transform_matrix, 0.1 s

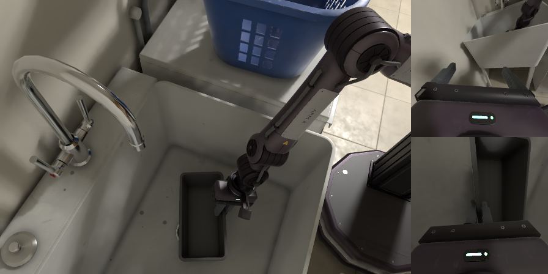R 399 -608 86, 34 -20 -92, 38 -86 33, 10. L 476 -63 395, 35 -88 -32, -89 -21 -41, 110. Camera 653 -569 978, -45 -17 -88, -38 92 2
right matrix: 0.860 0.384 0.336 0.399 0.463 -0.864 -0.199 -0.608 0.214 0.327 -0.921 0.086; gripper: 0.010
left matrix: -0.295 -0.887 0.354 0.476 -0.432 -0.207 -0.878 -0.063 0.852 -0.412 -0.323 0.395; gripper: 0.110

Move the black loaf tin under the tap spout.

right matrix: 0.882 0.334 0.333 0.399 0.419 -0.879 -0.228 -0.620 0.216 0.341 -0.915 0.086; gripper: 0.000
left matrix: -0.296 -0.887 0.355 0.476 -0.431 -0.207 -0.878 -0.063 0.852 -0.413 -0.321 0.395
